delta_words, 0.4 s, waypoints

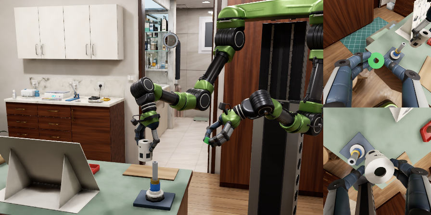R -61 375 1166, -13 98 15, -66 -20 73, 50, tips 0 -33 145, 12 35 146, -12 34 146. L 181 318 1053, -71 62 -35, -44 0 90, 24, tips 0 20 144, 12 -20 146, -12 -21 146. Base. Camera 1399, 0 18 98, 100 -1 0

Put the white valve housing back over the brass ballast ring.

R right 40 down 27 near 52 ccw 8 close 15t500529490i500474493m500475493 L right 1 tipaway 0 close 15t500474488i500523491m500524490 B500500500
